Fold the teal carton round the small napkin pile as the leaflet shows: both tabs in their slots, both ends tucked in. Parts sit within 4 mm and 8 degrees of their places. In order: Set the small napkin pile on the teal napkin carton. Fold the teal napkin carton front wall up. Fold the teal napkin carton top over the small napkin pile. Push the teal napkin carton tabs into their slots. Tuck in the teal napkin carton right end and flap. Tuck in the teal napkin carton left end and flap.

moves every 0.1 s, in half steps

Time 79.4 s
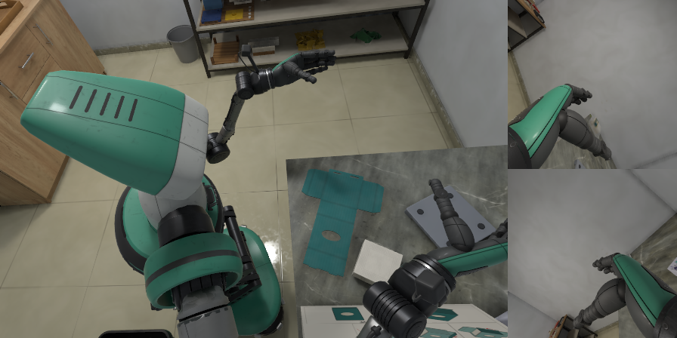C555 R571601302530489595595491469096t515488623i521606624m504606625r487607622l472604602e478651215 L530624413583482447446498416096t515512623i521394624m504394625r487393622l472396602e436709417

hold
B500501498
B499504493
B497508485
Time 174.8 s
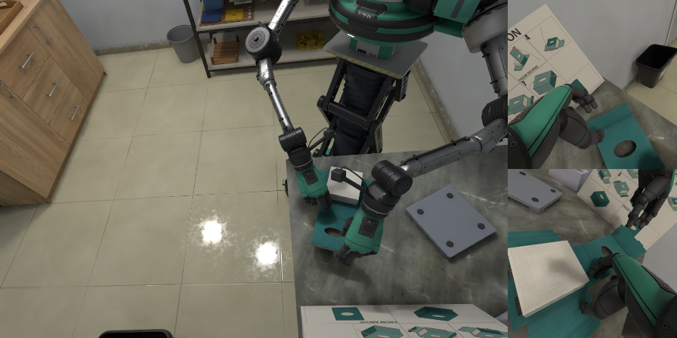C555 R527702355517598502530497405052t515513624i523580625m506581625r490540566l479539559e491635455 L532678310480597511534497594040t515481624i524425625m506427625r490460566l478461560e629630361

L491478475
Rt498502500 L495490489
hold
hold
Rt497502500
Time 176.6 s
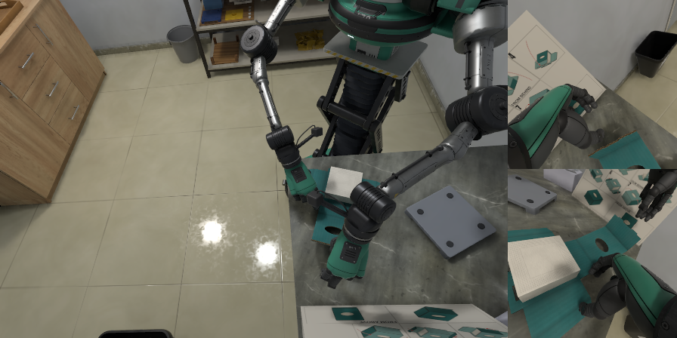C555 R520700357523597503528497404058t515511625i523582625m506586627r490540566l479539559e488635459 L522674298492598520535483592041t515481624i524425625m506426625r490460566l478461560e606625359

R500504548501504490500
R509506554501506490500
R509508551501506490500
R507514536502502492500
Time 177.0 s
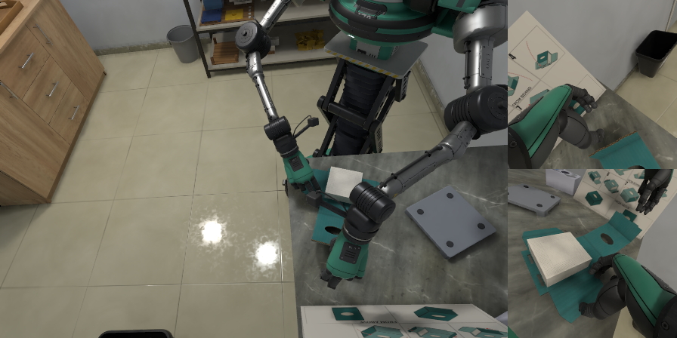C555 R521701368531595502524495403056t515512624i523582625m506583625r490540566l479539559e483638469 L522673298493598521535483592041t515481624i524425625m506426625r490460566l478461560e605624359

R503518519501500494500
R502524511
R503528508t501496500
R504528507t501494500
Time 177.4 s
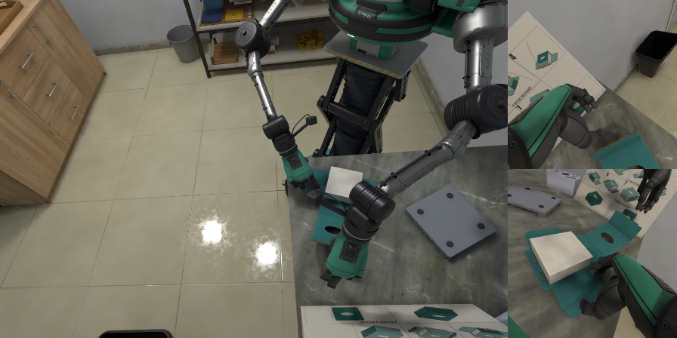C555 R521702369532595503524495403053t515515624i523582625m506583625r490540566l479539559e482638471 L522673298493598520535483592041t515481624i524425625m506426625r490460566l478461560e605624359

hold
Rt500493501
Rt500492501m500500501
Rt500492502
Rt500491502
hold
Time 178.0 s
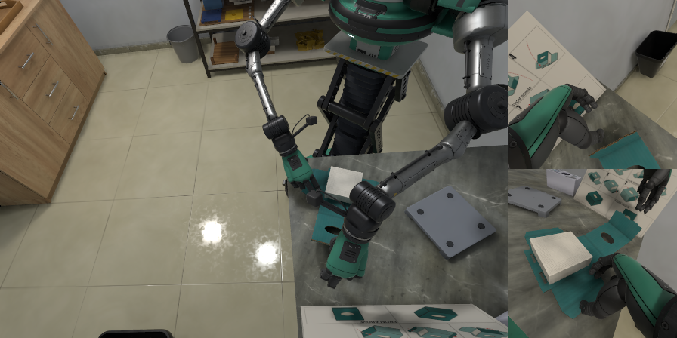C555 R521702369532595503524495403053t515515624i523582625m507582625r490540566l479539559e482638471 L522673298493598520535483592041t515481624i524425625m506426625r490460566l478461560e605624359

Rt500490501 L500498500
Rt500489500
Rt500488500m499500501 L499500498
hold
Rt500488500m499501501
Rt500487500
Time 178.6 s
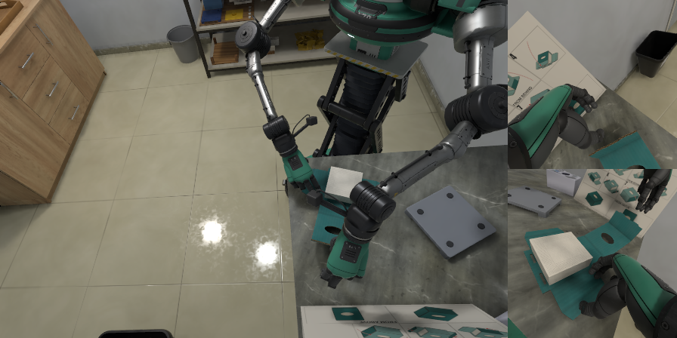C555 R521702369532595503524495403053t515514624i523582625m506581626r490540566l479539559e482638471 L522673298493598520535483592041t515481624i524425625m506426625r490460566l478461560e605624359

R505524511
Rt500487500m500502500
R504522509t500487500m500502500
hold
Rm500502500
hold
Rt500488499m501502500
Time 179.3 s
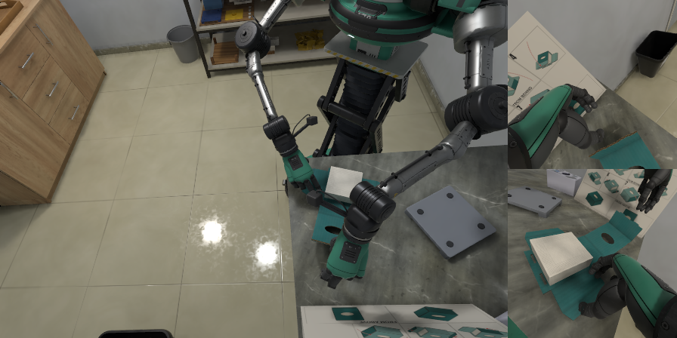C555 R521702369532595503524495403056t515512625i523582625m506583625r490540566l479539559e482638471 L522673298493598520535483592041t515481624i524425625m506426625r490460566l478461560e605624359

hold
R502522511502500499500m501501500
R503522508504500499500t500498500i500498500m500498500
R502522506506500501500t499509500i500495500m499495500r500500498l500500498
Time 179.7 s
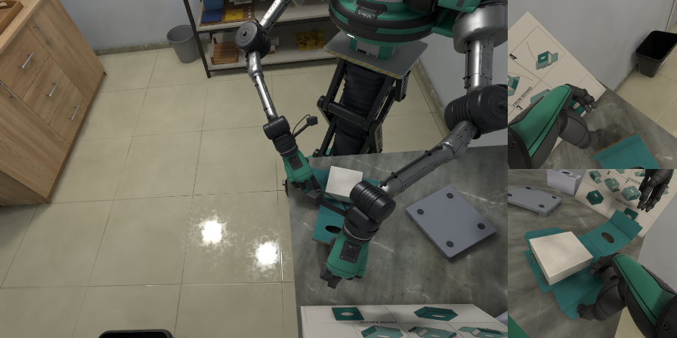C555 R521702369532595504524496403061t517507624i523582625m507584624r490540566l479539559e483638470 L522673298493598520535483592041t515481624i524425625m506426625r490460566l478461560e605624359

R502522506508500502500t499516500i500493500m499493500r500500497
Rt499516499l501500497
Rt499509499i500499500r500500497
Rt499501500i500502500m499495501r500500497l501501498
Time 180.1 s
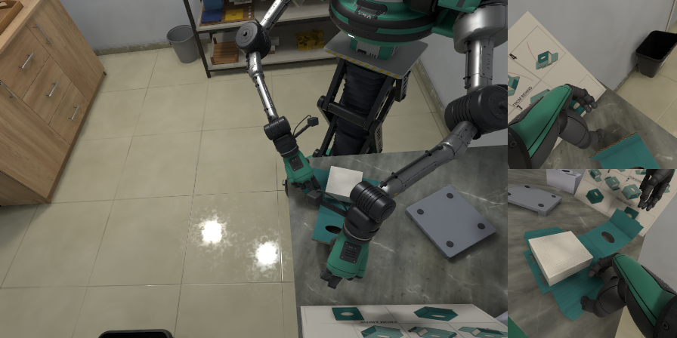C555 R522702369532595505524497403043t516522624i523576625m507583623r491540562l479539556e483638470 L522673298493598520535483592041t515481624i524425625m506426625r490460566l478461560e605624359

Rt499496500i500503500m499496501l500500498
R501520509507500500500t499494501i500503500m499497502r499500497l500500498
Rt499493501i500503500r499501499l500501499
Rt499494501m499498502l500501500
Rt499494500i500502500r500501502l500500502
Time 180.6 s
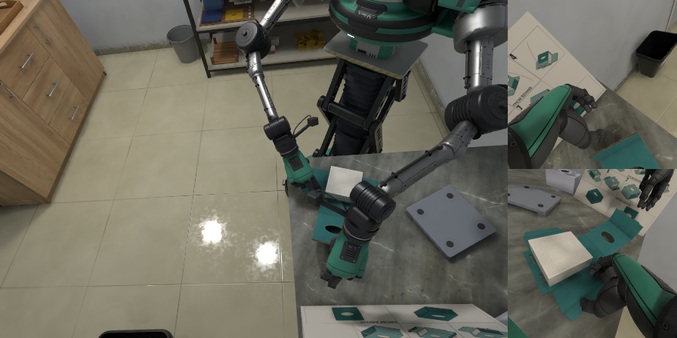C555 R522702369532595505523497403048t516519624i524580625m507583624r490541560l479541554e483638470 L522673298493598520535483592041t515481624i524425625m506426625r490460566l478461560e605624359

R501522509506498501500r500500503
R501522509503498501500l500499502
Rr500500502l500499502
Rm499499501
Rt499495501r500500501
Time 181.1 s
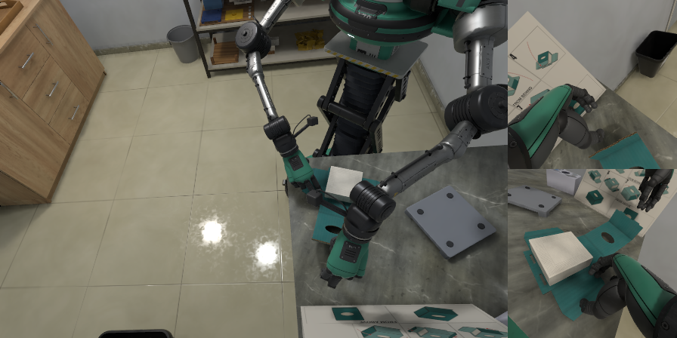C555 R522702369532595504524496403050t516517624i524581625m507583624r490541564l478539558e483638470 L522673298493598520535483592041t515481624i524425625m506426625r490460566l478461560e605624359

hold
Rr500500501l501500501
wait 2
L500514500502500499500t500495500i500504500m500504500
R501522509503500501500 L500528500503500498500
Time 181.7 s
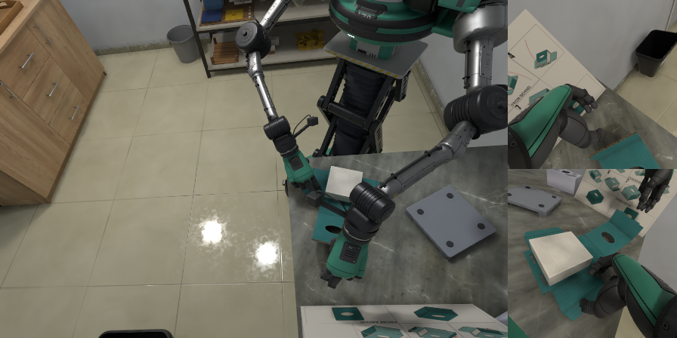C555 R522702369532595504524497403050t516517624i524581625m507583624r490541564l479539558e483638470 L522675298493597521535482592036t515479624i524427625m506428625r490460566l478461560e605624359

L500548500504500499500i500504500m500504500
R500522507 L500560500504500499500t500499500i499500500m500500501
L499564503t500493499i499503500m500503500r500499499l501499499
L501560504t500499500i500499500m500501500r500499500l501500500
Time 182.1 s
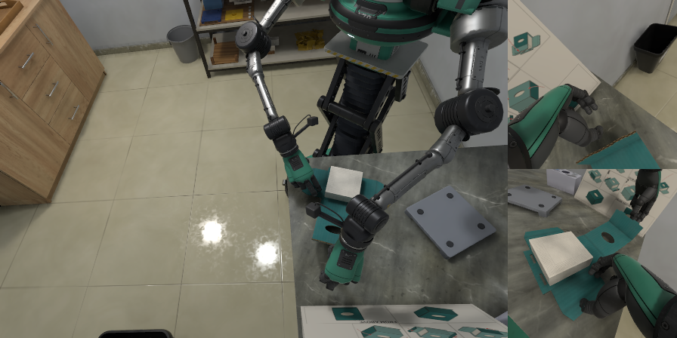C555 R522702369532595504524496403050t516518624i524581625m507583624r490541564l479539558e483638470 L523687299494597524535480592028t515474624i523430625m506431625r490460565l479461559e602628362

L504550514t500493499i500504500m500504499r500500499l500500499e508514505
L508532523t499502500i501501500m500500501r500500501l500500501e525512498
L511512528t500496500i500502500m500502500r499500500l500500499e534512497
L511496531t500503500i500499500m500499500r500500501l500500501
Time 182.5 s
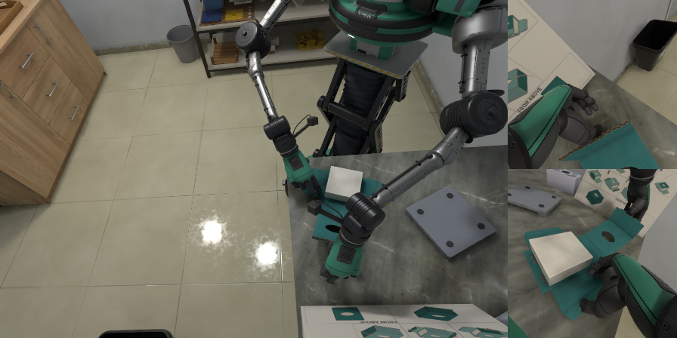C555 R522702369532595504524496403050t516517624i524581625m507583624r490541564l479539558e483638470 L524693303494597523535480592025t515472624i524432625m506432625r490460566l479461559e606631362

L510478529t500503501
L509468528t500505501
L510464529
L511464536t500503500
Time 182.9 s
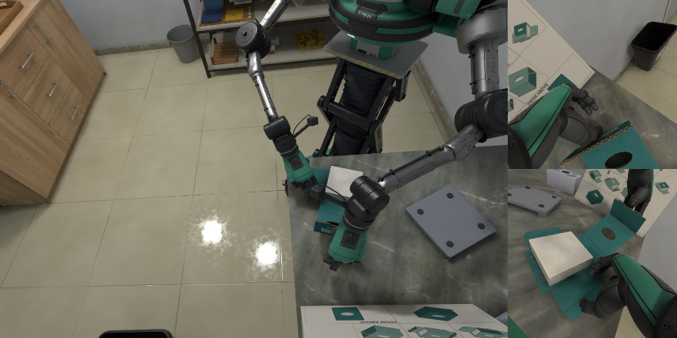C555 R522702369532595504524496403050t516517624i524581625m507583624r490541564l479539558e483638470 L527686311494597523535481592028t515474625i523431625m506431625r490460566l478461560e614631361

L512464540
L513464542
L512468545t500505500
L513472546t500506501
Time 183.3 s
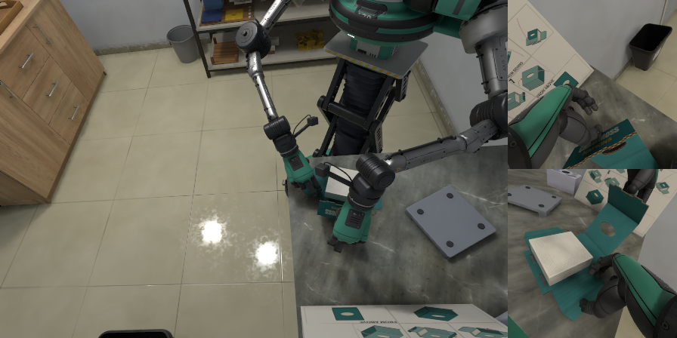C555 R522702369532595504524496403050t516517624i524581625m507583624r490541564l479539558e483638470 L530678320494597523535481592028t515474624i523431625m506431625r490460566l478461560e622629360

L515476548
L516480550t499505501
L517484551
L517484551
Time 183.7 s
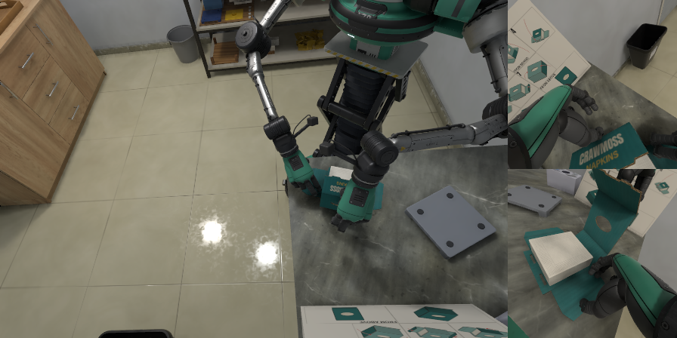C555 R522702369532595504524496403050t516517624i524581625m507583624r490541564l479539558e483638470 L533674329494597523535481592031t515477625i523431625m506431625r490460566l478461560e628629361

L517486551500500500500t500501500
L517490551498500501500e530492502
L518494553497500502500e530492502
L518498553497500502500t500500501
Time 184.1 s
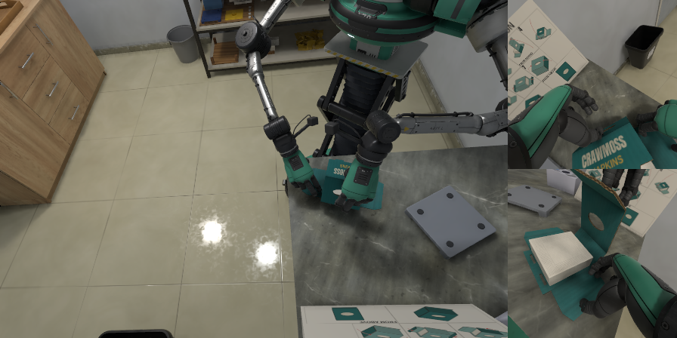C555 R522702369532595504524496403050t516517624i524581625m507583624r490541564l479539558e483638470 L538671342492598521535483592031t515477624i523431625m506431625r490460566l478461560e635628361

L517502556496500501500
L516506554494500502500t499500500
R500520507 L517512551494500502500t500500499
L516514547494500502500
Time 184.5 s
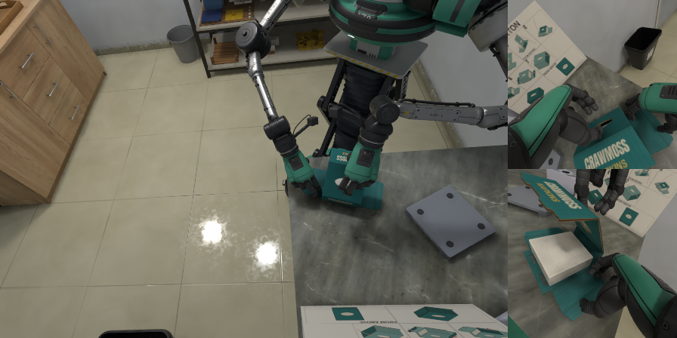C555 R522702369532595504524496403050t516517624i524581625m507583624r490541564l479539558e483638470 L542673353491598516534488593029t515475624i523431625m506431625r490460566l478461560e640628363

R500522507 L512514537t500501500
L508512526498500501500
L503506512
hold
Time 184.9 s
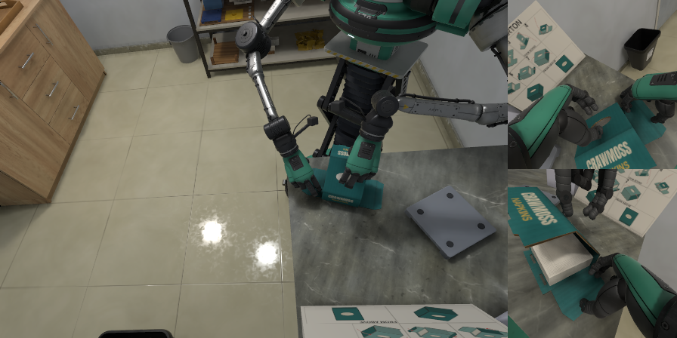C555 R522702369532595504524496403050t516517624i524581625m507583624r490541564l479539558e483638470 L543675358490599514534490593029t515475624i523431625m506431625r490460566l478461560e642629364

hold
hold
hold
L504508509t500495500i500504500m500505500
L507516522502500499500
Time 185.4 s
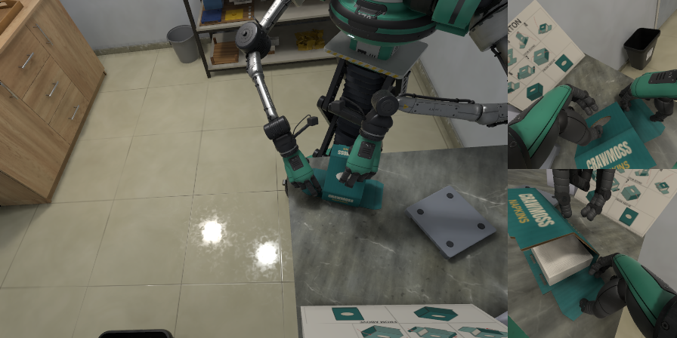C555 R522702369532595504524496403050t516517624i524581625m507583624r490541564l479539558e483638470 L544676360490598515535490593024t515472624i523433625m506434625r490460566l478461560e642629364

L510526529503500498500t500495500i500504500m500505500
L510534529502500499500t500496500i500504500m500504500
L509536525491498504500i500504500m500503500
L509532521481496508500t500501500i500499500m500501500l500500499
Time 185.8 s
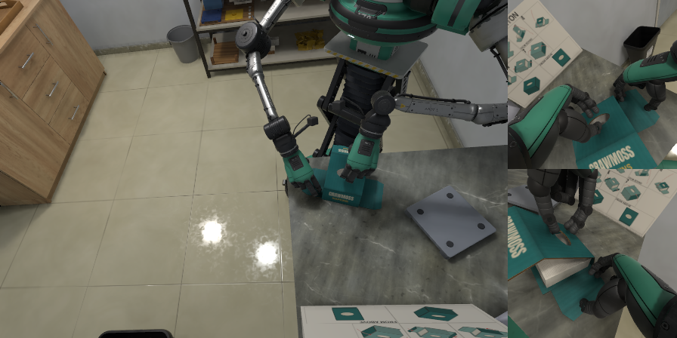C555 R522702369532595504524496403050t516517624i524581625m507583624r490541564l479539558e483638470 L546681365490599513534491594014t516467624i524437625m506439625r490460566l478461560e644632366

L505524516478498507500t500495498i500502499m500503499r500500499
L502518511480498506500t501488497i499506499m500506498r500500497l501500497
L501510504486498504500t501482494i499509497m499509496
Li499507498r500500497l501499497
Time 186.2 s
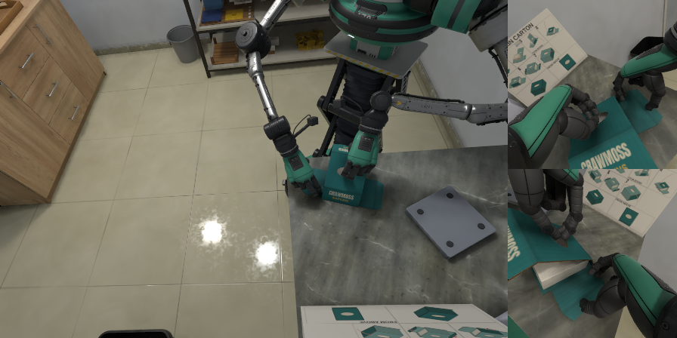C555 R522702369532595504524496403050t516517624i524581625m507583624r490541564l479539558e483638470 L547685367485599498532507595000t517454620i523444623m506446622r490460563l479461557e645635369

L499502498500500500500t498512504i501497502m500495503r500500502l500500502
Li501496502m501493503r500500502l500500502
Lt499513504
Lt500508502r500500501l500500501
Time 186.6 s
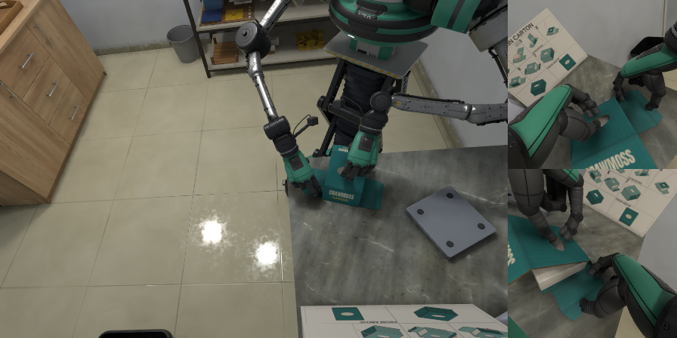C555 R522702369532595504524496403050t516517624i524581625m507583624r490541564l479539558e483638470 L547685367485599499532506595010t515465624i524440625m506440625r490460565l479461559e645635369

Lt500506501
Lt500506501
hold
hold
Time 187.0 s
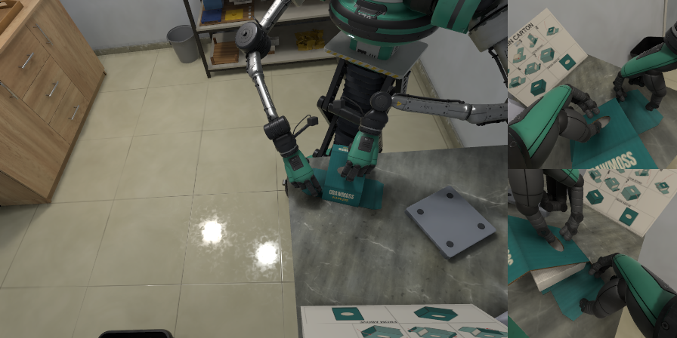C555 R522702369532595504524496403050t516517624i524581625m507583624r490541564l479539558e483638470 L547686367485599499532506595012t515467624i524440625m506439625r490460566l479461559e645635369

hold
L498500497509502496500t499503501i500501500e497490492
L496502493522502493500t500499500
L495504489528504491500t500491498i499503499m500503499r500500499l500500499
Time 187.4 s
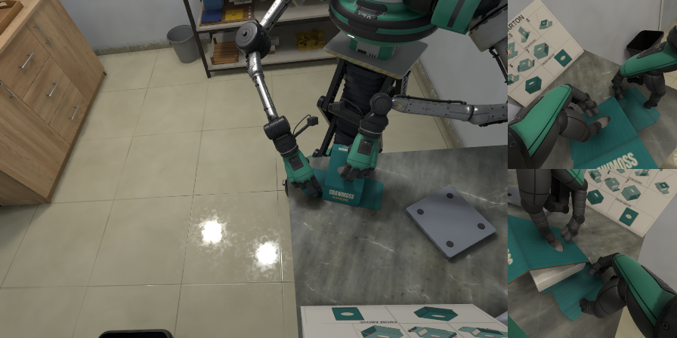C555 R522702369532595504524496403050t516517624i524581625m507583624r490541564l479539558e483638470 L547686366488599506533498594013t515468625i524440625m506439625r490460566l479461559e645633368

L497504488531504489500t501484495i499507498m499507498r500500497l500500497
L496504486533504488500t502482493i499509497m499509496l501500497
L495506489531504489500t502487495i499507498r500500497
L497510495523504492500t501495498i499503499m500503499r500500497l501499498
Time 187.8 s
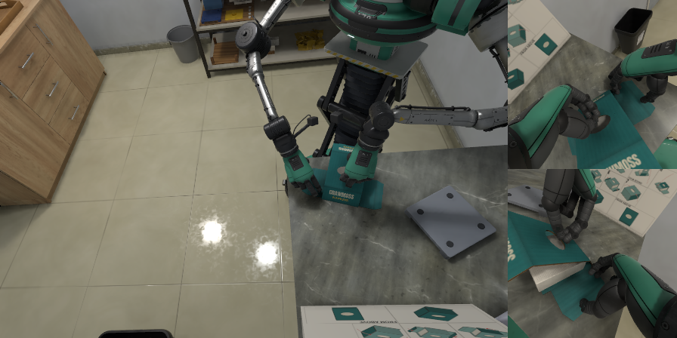C555 R522702369532595504524496403050t516517624i524581625m507583624r490541564l479539558e483638470 L546687365497595531535472589000t516454620i523446624m506447622r491460562l479461556e643632366

L498514501516502495500t500504502i500499501m500498502l501499498
L499516503511502495500t499510504i501497502m501495504r500500502l500500502
L499516503511502495500i501497501
L499516503509500496500m501495503r500501503
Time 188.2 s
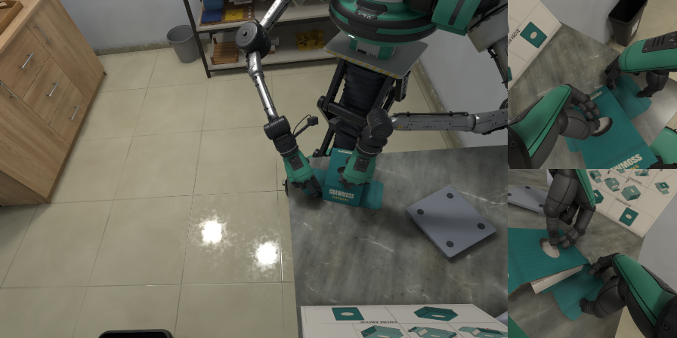C555 R522702369532595504524496403050t516517624i524581625m507583624r490541564l479539558e483638470 L546690366501592540535463586004t515463624i524443625m506445624r491460563l479461557e641632366

L499514503508500497500m500495502r500500502l500500502
Lt500501500m500494502
L500504500r499499501
Lr499499501l500500501
Lm501495502
Lt500503500i500497500m501492502r500500501
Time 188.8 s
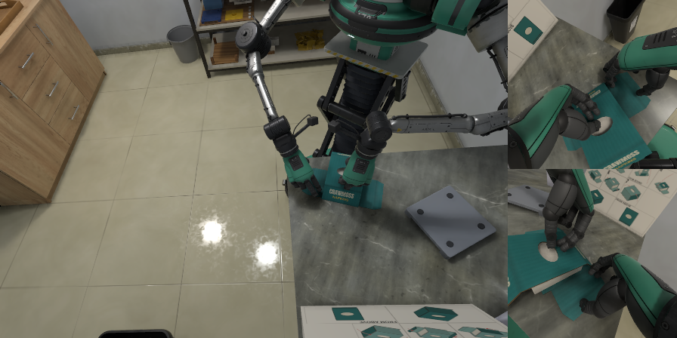C555 R522702369532595504524496403050t516517624i524581625m507583624r490541564l479539558e483638470 L546691367501591542535460585006t515464624i524442625m506443625r490460566l479461560e641633366

L500502500498500501500t500509500i500491500m501485502
L501502502497500502500t500514500i500486500m500477501
L502502503494500502500t500512500i500488500m500476501
L502502503494500502500m500480501
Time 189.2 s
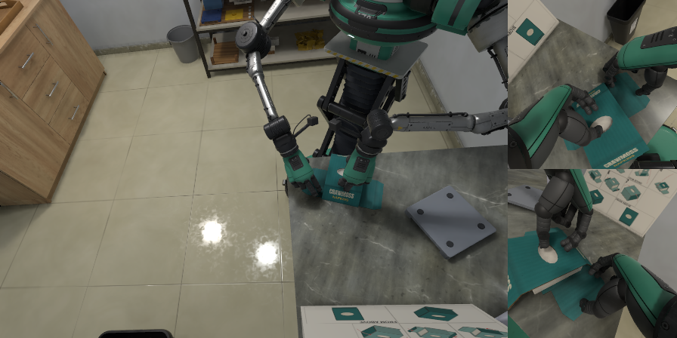C555 R522702369532595504524496403050t516517624i524581625m507583624r490541564l479539558e483638470 L547690367500592540536463586032t515476624i524430625m506429624r490460566l479461560e641633366

L502502503494498502500m500484501
L502502503494498502500m500487502
L502502503494500502500m500490502
L502502503494500502500m500493503
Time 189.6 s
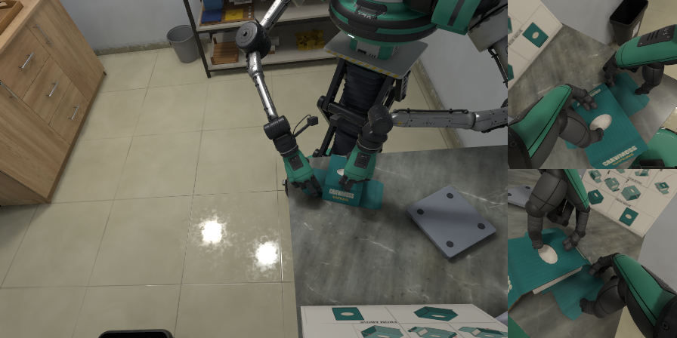C555 R522702369532595504524496403050t516518624i524581625m507583624r490541564l479539558e483638470 L547690368499593536535467587040t515479624i524427625m506421624r490460566l479461560e643633366

L502502503494498502500m500495503
L503502505494498502500m500497503
L502502506494500502500m500498502
L502504506495500503500m500500502
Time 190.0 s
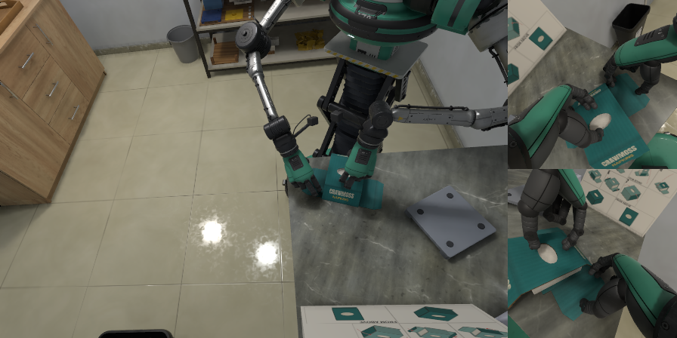C555 R522702369532595504524496403050t516517624i524581625m507583624r490541564l479539558e483638470 L548690369497595531535472589041t515479624i524427625m506419626r490460566l479461560e643633367

L503504508495500503500m500502501
L503502508494500502500m500504501
L502504506491498504500m500506500
L502504506486498504500m500506499
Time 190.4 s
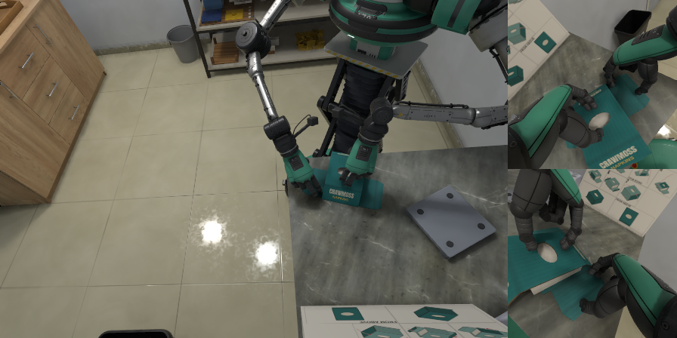C555 R522702369532595504524496403050t516517624i524581625m507583624r490541564l479539558e483638470 L548690370494597525536479591040t515479624i524427625m506422627r490460566l479461560e645633367

L502506506486498504500m500506499
L501504504484498505500m500505499
L501502504483496506500
L499500506483496506500e501502502
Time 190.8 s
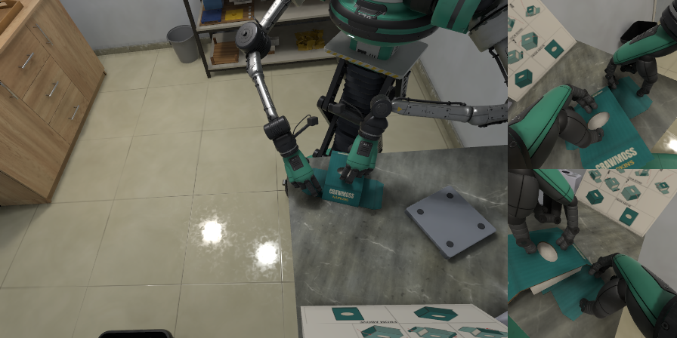C555 R522702369532595504524496403050t516517624i524581625m507583624r490541564l479539558e483638470 L548690371490599513534491594037t515479624i524427625m506428626r490460566l479461560e645635369

L499498506484498505500m500500499
L498496501486498504500t501501500
L500500500492500503500m500499500
L500500500497500502500
